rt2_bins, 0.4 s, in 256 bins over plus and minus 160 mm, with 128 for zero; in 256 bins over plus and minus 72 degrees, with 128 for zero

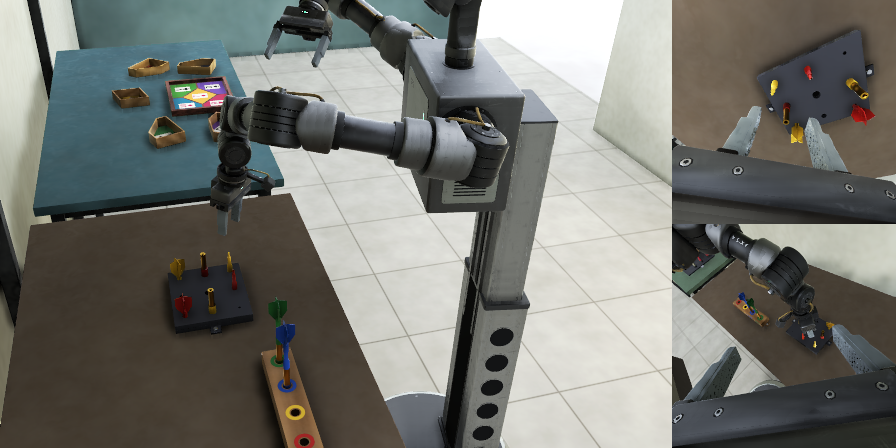R 404 -133 534, 38 69 -61, 87 -49 -1, 110. L 563 14 183, 12 -7 -99, 45 89 -1, 53. Base. Camera 452 1421 1077, -8 -84 -54, -100 9 2

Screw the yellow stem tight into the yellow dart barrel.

0 128 128 128 128 128 128 0 132 110 82 134 138 120 131 128 128 128
